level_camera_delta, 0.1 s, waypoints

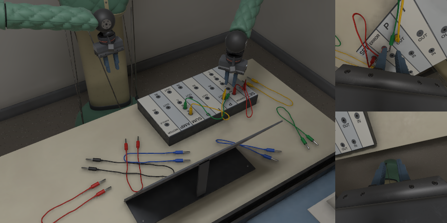R -229 906 1193, 7 99 -11, -85 0 -52, 29. L 271 999 1210, 0 100 0, -91 0 41, 22. Camera 1938, 0 70 72, 100 0 0

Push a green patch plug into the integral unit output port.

R499500499 L499543498500500500500
